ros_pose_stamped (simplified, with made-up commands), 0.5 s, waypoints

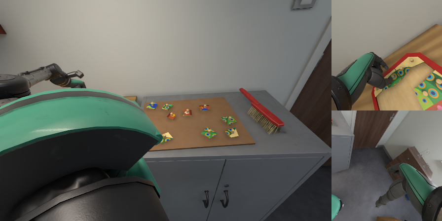R 320 -300 1205, 0 -1 -100, 100 0 0, 96, tips 15 -12 123, 21 106 124, 4 106 125, -13 107 122, -28 104 102. L -1 890 975, 0 1 -100, -47 -88 -1, 15, tips 15 -26 124, 15 -68 125, 7 -43 74, -10 -40 66, -21 -39 60. Base. Head 60 35. Camera 79 77 1359, 36 71 -60, 86 -50 -7
right_pose: {position: {x: 0.3197, y: -0.2998, z: 1.2048}, orientation: {x: 0.707, y: 0.707, z: -0.004, w: 0.000}}
right_gripper: {position: 0.0960}
right_thumb: {thumb_x: 0.0150, thumb_y: -0.0121, thumb_z: 0.1231}
right_index: {index_x: 0.0211, index_y: 0.1057, index_z: 0.1242}
right_middle: {middle_x: 0.0040, middle_y: 0.1063, middle_z: 0.1253}
right_ring: {ring_x: -0.0125, ring_y: 0.1067, ring_z: 0.1216}
right_little: {little_x: -0.0281, little_y: 0.1044, little_z: 0.1022}
left_pose: {position: {x: -0.0012, y: 0.8903, z: 0.9748}, orientation: {x: -0.971, y: 0.240, z: 0.000, w: 0.005}}
left_gripper: {position: 0.0150}
left_thumb: {thumb_x: 0.0149, thumb_y: -0.0257, thumb_z: 0.1242}
left_index: {index_x: 0.0149, index_y: -0.0682, index_z: 0.1255}
left_middle: {middle_x: 0.0067, middle_y: -0.0430, middle_z: 0.0739}
left_ring: {ring_x: -0.0098, ring_y: -0.0399, ring_z: 0.0662}
left_little: {little_x: -0.0212, little_y: -0.0393, little_z: 0.0598}
base: {forward: 0.0000, left: 0.0000, turn_left: 0.000}
head: {pan: 1.049, tilt: 0.606}

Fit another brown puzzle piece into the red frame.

right_pose: {position: {x: 0.3197, y: -0.3003, z: 1.2046}, orientation: {x: 0.707, y: 0.707, z: -0.003, w: 0.000}}
right_thumb: {thumb_x: 0.0149, thumb_y: -0.0120, thumb_z: 0.1231}
right_index: {index_x: 0.0211, index_y: 0.1056, index_z: 0.1243}
right_ring: {ring_x: -0.0126, ring_y: 0.1067, ring_z: 0.1216}
left_pose: {position: {x: 0.0860, y: 0.8155, z: 0.9908}, orientation: {x: -0.867, y: 0.499, z: 0.001, w: 0.002}}
left_thumb: {thumb_x: 0.0149, thumb_y: -0.0253, thumb_z: 0.1245}
left_index: {index_x: 0.0152, index_y: -0.0684, index_z: 0.1258}
left_middle: {middle_x: 0.0066, middle_y: -0.0432, middle_z: 0.0742}
left_ring: {ring_x: -0.0098, ring_y: -0.0401, ring_z: 0.0655}
left_little: {little_x: -0.0210, little_y: -0.0393, little_z: 0.0600}
head: {pan: 1.048, tilt: 0.606}
